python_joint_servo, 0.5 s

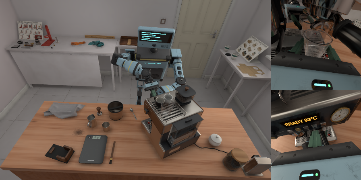R joints 139 20 -108 87 -108 43 56, 669 -8 263, 74 37 -57, 45 -89 1, 0. L joints 100 6 -91 69 -4 -67 -87, 749 17 124, 99 8 -14, 8 -100 0, 72. Torso joints 444. Base. Camera 1509 -165 1075, -75 0 -66, -3 100 3
right.servo_j([2.430, 0.352, -1.880, 1.511, -1.881, 0.755, 0.970])
right.gripper.move(0.000)
left.servo_j([1.754, 0.110, -1.583, 1.198, -0.072, -1.169, -1.515])
left.gripper.move(0.072)
torso.move(0.444)
base.move(0.000, 0.000, 0.000)

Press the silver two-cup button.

right.servo_j([2.421, 0.328, -1.871, 1.457, -1.852, 0.753, 0.927])
left.servo_j([1.754, 0.110, -1.583, 1.198, -0.071, -1.168, -1.515])
left.gripper.move(0.063)
